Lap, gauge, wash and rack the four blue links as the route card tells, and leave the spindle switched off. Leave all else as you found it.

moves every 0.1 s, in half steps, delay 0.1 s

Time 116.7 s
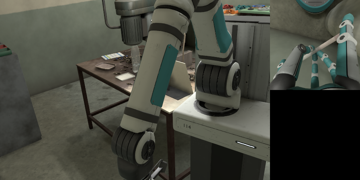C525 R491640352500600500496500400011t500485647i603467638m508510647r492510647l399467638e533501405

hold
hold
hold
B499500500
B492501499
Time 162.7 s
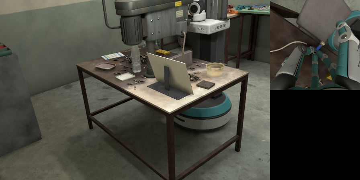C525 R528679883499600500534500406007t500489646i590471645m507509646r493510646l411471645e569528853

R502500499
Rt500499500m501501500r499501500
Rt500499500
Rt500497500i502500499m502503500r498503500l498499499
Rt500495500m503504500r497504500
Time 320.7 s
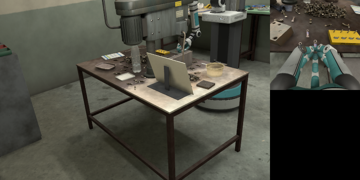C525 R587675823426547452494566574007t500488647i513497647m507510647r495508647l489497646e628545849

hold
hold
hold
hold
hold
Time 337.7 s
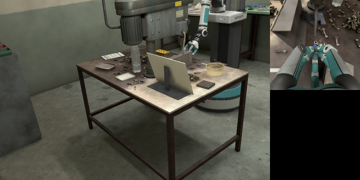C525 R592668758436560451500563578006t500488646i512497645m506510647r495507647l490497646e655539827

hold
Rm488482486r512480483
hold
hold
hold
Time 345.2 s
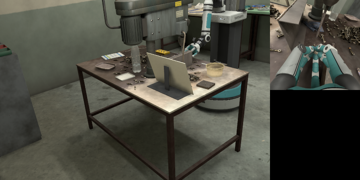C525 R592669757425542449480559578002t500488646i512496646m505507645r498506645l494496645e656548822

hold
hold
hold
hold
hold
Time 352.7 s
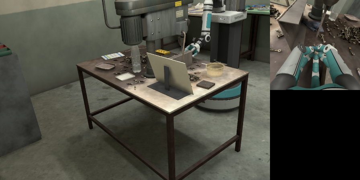C525 R592669757425542449480559578003t500489645i512497645m506508646r499507645l494497644e656548822

R507498508t502515491m494487492
R513496514t502515490
R525494525t502515490
R535490535503500501500t502515490
R526472538510498503500t502515490
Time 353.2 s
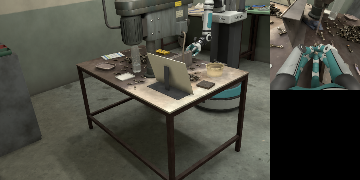C525 R596669761425542449480559578003t500489645i512497645m506508646r499507645l494497644e657546822

R507458540516496503500t502515490
R479458549518496502500t502515490
R455470562516496503500t502515490
R440486571513498502500t502515490
R432500580510498503500t502515490
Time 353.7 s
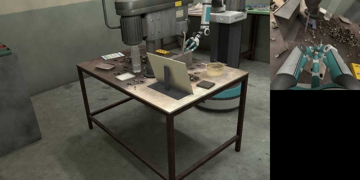C525 R591661774425547453476547585003t500489645i512497645m506508646r499507645l494497644e656535830

R428506586508498504500t502515490
R428508586509500501500t502515490
R430508585509500501500t502515490i483505490
R433512582510498503500t502515490
R437522576513494502500t502515490i484505490
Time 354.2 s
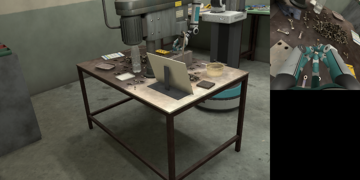C525 R572663797425549456473539588003t500489645i512497645m506508646r499507645l494497644e641534842

R443530568515492501500t502515490i483505489
R463528546511496501500t502515490
R482522523506498500500t502515490
R492524513504498501500t502515490i484504490
R492528513504498501500t502514490
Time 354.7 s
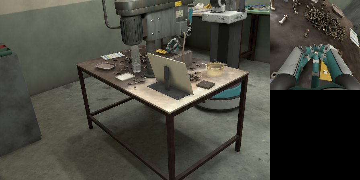C525 R561671810427553457469529590003t500489645i512497645m506508646r499507645l494497644e630539851

R494524508t502515490r508484488
R499518504t502515491
R501508502t502514491
R501502502500498500500t502512493i487504492m496489493r505487491l512505491
Rt501505497i495501497m498496498r502495497l505502497
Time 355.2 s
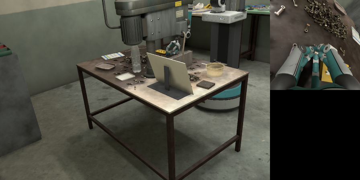C525 R560676811427554458468528591003t500489645i512497645m506508646r499507645l494497644e627544851

R501498502500500500500t500500499i501500500m500501500r500501500l499500500
R501498502t500500499
Rt500500499m501500500r500500499
Rt500499500i501500500m499500499r500500499l500500499
Rt500498500i502499500m500501499r499501499l499499499
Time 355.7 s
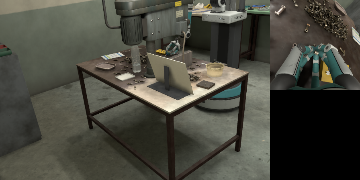C525 R560676811427554458468528590008t500487645i514496646m509510647r497509646l492496645e627544852

Rt500497500i503499500m501503499r497503500l495499500
Rt500498501i502499500m501503499r495505500l494499501
Rt500498501r495504501l494499501
Rt500498501i501499501m501502500r496504501l495499501
Rt500495500i504498500m503505500r494506501l492498501
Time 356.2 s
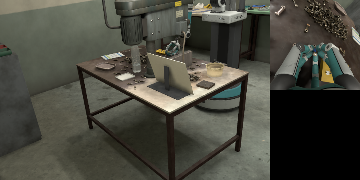C525 R560676811427554457468528590016t500483646i516495646m510513646r492513645l486495645e627544852

R501498502t500493500i507497500m504506500r492509501l489497501
Ri506498500r491510501l488497501
Rr491509503l488497502
Rr491509503l489498503
Rr491508503l490498503
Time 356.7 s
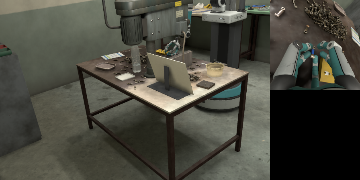C525 R559675811427553457468528590030t500476646i523493646m514519646r488518645l479492645e627543852

R504506505r491508503l490498503
R504504505
Rr491507504l491499503
R503504503r491507504
Rl492500503
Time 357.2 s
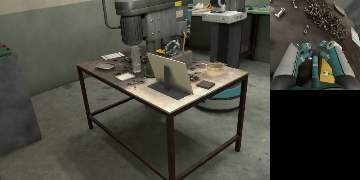C525 R559674811427554457468528590033t500476646i523493646m514520646r486520646l476491646e627542852

hold
Rr492505503l494501502
Rl495501502
Rr493504503l496501502
Rl496502501
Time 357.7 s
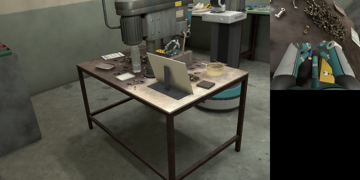C525 R559674811427554458468528590034t500476646i523493646m514520646r485522647l474491648e627542852

Rr493503502l497502501
R504504505
R506502506r493502501l498502500
R511494509l498502500
R514486510r494501501
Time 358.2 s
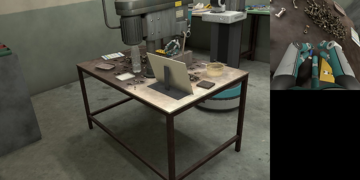C525 R560674811427554458468527591034t500476646i523493646m514520646r484521648l474492648e627542852

R514474510l501501499
R514464510r503498499l503500499
R514464510r506498498l504499499
R511472507r506498498
R506484504
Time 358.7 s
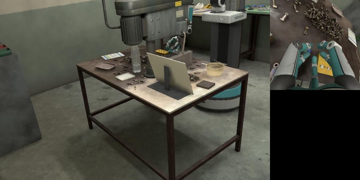C525 R564667814427554458468528590034t500476646i523493646m514520646r483521647l476493647e631535854

hold
hold
hold
hold
hold
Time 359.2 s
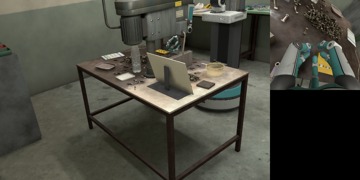C525 R564665814427554458468528590033t500476646i523493646m514520646r485520647l477492647e631533855

hold
hold
hold
hold
hold
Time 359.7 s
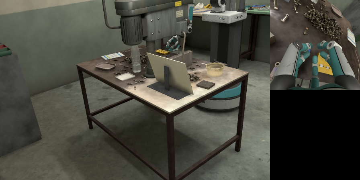C525 R564665814427554458468528590033t500476646i523493646m514520646r485520647l477492647e631533855

hold
hold
hold
hold
hold
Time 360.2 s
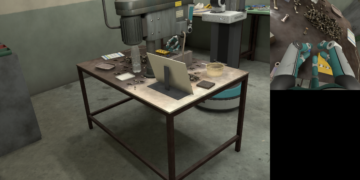C525 R564665814427554458468528590033t500476646i523493646m514520646r485520647l477492647e631533855

hold
hold
hold
hold
hold
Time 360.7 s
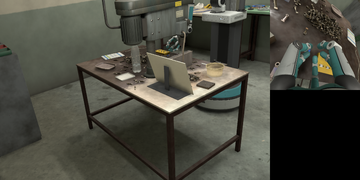C525 R564665814427554458468528590033t500476646i523493646m514520646r485520647l477492647e631533855

hold
hold
hold
hold
hold
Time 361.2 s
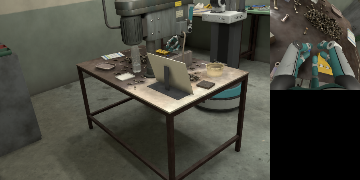C525 R564665814427554458468528590033t500476646i523493646m514520646r485520647l477492647e631533855

hold
hold
hold
hold
hold
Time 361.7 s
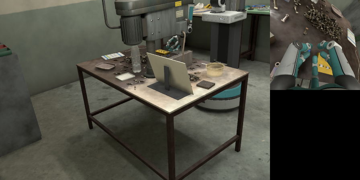C525 R564666814427554458468528590033t500476646i523493646m514520646r485520647l477492647e631533855

hold
hold
hold
hold
hold
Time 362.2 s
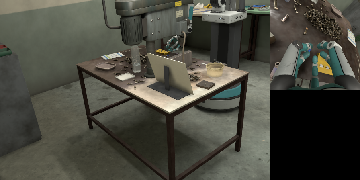C525 R564666814427554458468528590033t500476646i523493646m514520646r485520647l477492647e631533855

hold
hold
hold
hold
hold
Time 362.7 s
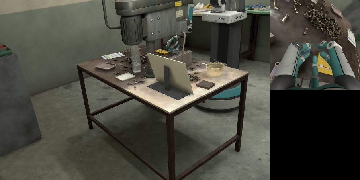C525 R564666814427554458468528590033t500476646i523493646m514520646r485520647l477492647e631533855

hold
hold
hold
hold
hold
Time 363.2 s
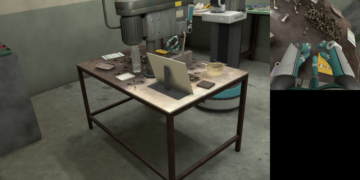C525 R564666814427554458468528590033t500476646i523493646m514520646r485520647l477492647e631533855

hold
hold
hold
hold
hold
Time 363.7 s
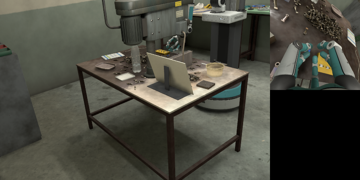C525 R564666814427554458468528590033t500476646i523493646m514520646r485520647l477492647e631533855

hold
hold
hold
R504484505
R509468508
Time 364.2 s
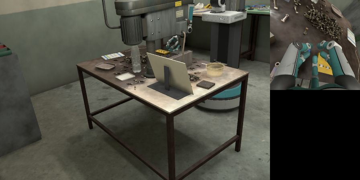C525 R564665814427554458468528590033t500476646i523493646m514520646r485520647l477492647e631533855

R515448512
R517436513
R515444512
R510462509
R504480505
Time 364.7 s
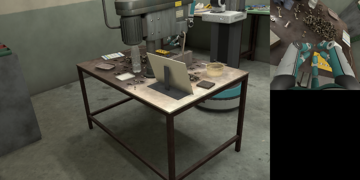C525 R568653816427554457468528590033t500476646i523493646m514520646r485520647l477492647e639522859

hold
hold
hold
hold
hold
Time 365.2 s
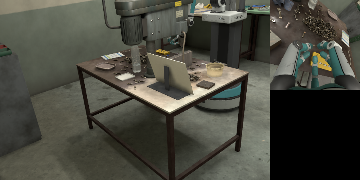C525 R568650817427554458468528590033t500476646i523493646m514520646r485520647l477492647e640520860

hold
Rt500498501i503499501m501502501r499501501l497499501
Rt500485505i519493506m509512505r492511504l486496504
Rt500463507i547484505m521530506r479529506l450484504
Rt500450503i576475489m528538503r471539503l430477493
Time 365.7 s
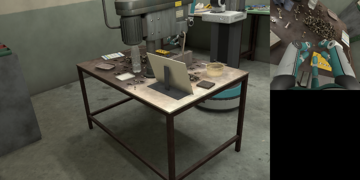C525 R568650817427554458468528590048t500467650i533489650m519526649r481526649l469490650e640520860

Rt500451496i571477477m529540497r471540497l429477479
Rt500469493m521529493r479528493l454485478
Rt500484495
Rm505507497l491497493
Rl496499496
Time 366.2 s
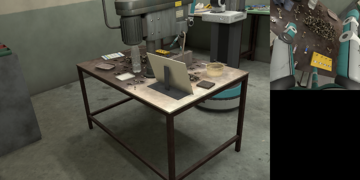C525 R568650817427554458468528590158t500411647i609464633m552572647r448571647l391464632e640520860

hold
Ri504499496
hold
hold
hold
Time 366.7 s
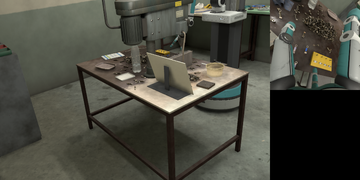C525 R568650817427554458468528590158t500409647i610464632m553573647r447573646l388464629e640520860

Ri503499497
hold
Ri504499496
R501500502503498501500t500503500i503499497m498497500r502497500
R498500501509494501500t500507500m496494500r504494500
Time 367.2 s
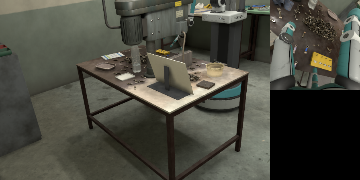C525 R568650817427554458468528590158t500409647i610464631m553573647r447573646l388464629e640520860

R495502498518490502500t500510500i502499498m495492500r506492500
R492506494527482506500t500510500m494492500r506492500
R491510492536474507500t500509500m494492500r506492500
R489512493541470507500t500507500m494492500r506492500
R489510491541468507500t500506500m494492500r507491500
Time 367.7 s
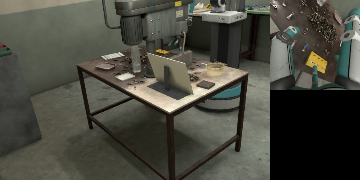C525 R566653815431561460452503587135t500424647i611464631m545561647r456561647l388464629e640520860

R489510491540466505500t500505500m494491500r507491500
R489510493540464505500t500506500m494491500r507491500
R490508495540464505500t500507499m494491499r507491500
R492508494538464506500t500508499m493491499r507490500
R491508492537462504500t500508500m493491500r507490500
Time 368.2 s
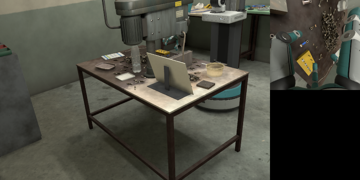C525 R563656813439571463429472565110t500433647i611464631m536549647r465549647l388464629e640521860

R491508492537460502500t500509500m493491500r507490500
R492506494535460503500t500509500m493491500r507490500
R492504496535458503500t500509500m493491500r507490500
R494504496533458504500t500509500m493490500r507490500
R495506498532458502500t500510500m493491500r507491500
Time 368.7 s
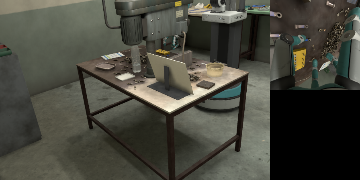C525 R561659811450581469414454520078t500446646i611464631m526536646r475534647l388464629e638522859

R495506498530458500500t500510500m493491500r507491500
R495506498528458501500t500511500m493491500r507490500
R495508498527458499500t500511500m493490500r507490500
R495512498528456497500t500511500m493490500r505494500
R495516498527452497500t500511500m497495500r503495500
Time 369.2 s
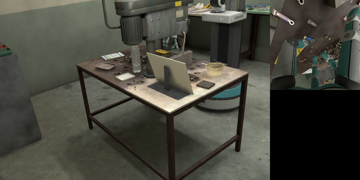C525 R560662809462589476417455466041t500464647i611464631m515521647r486519647l388464629e637525858

R493516498525452498500t500511500m497496500r502497500
R496514499524452496500t500511500m498497500
R496512499524452496500t500502499m497496498r503496498
R496512499523450494500t500509495i499501501m493490495r507491495l501500502
R494512500521450493500t500502500i502500498m500499500r501500500l499500500
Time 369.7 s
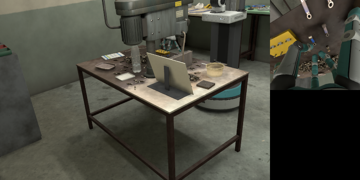C525 R559667809475595483442471423023t500477646i611464631m511515646r490514646l388464629e633530856

R494510500519450494500r498502501
R494508500517450494500t500500502i503499497m503504502
R493506498516450492500t500502499m498499499r501498499l501500501
R493508498516450492500t500509495i499500500m494493495r505493495l504501504
R493506498514448491500t500501500i503499497m499500500r501500500l501500500
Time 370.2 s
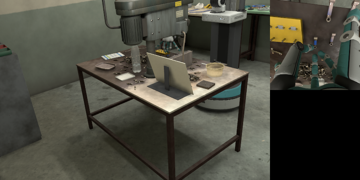C525 R557670808488599492485490402018t500482645i610464632m509513646r490513646l387464629e629538854

R494504500511450490500t500502499i502499498m499499499r501499499l501500501
R494504500509452490500t500504499i499500500m498498499r502498499l504501503
R493502498508456493500t500497502i504499496m503504502r497504502l498499498
R496500499506468494500t500496503i504499496
R498500501503480497500i508497493
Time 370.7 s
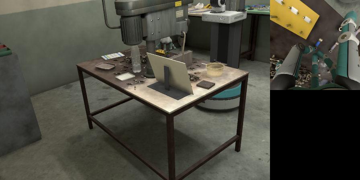C525 R555671808498600499529499404014t500485645i607465635m508512645r491512645l390464631e625546852

R498500501501490497500m502502501r499502501
Ri504499496
R501498502i503499497
hold
Ri502499498
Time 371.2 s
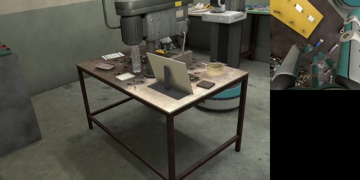C525 R555672808500600500535500406021t500481647i611464631m511515646r489515646l387463629e625548851

Ri503499497
hold
hold
hold
hold
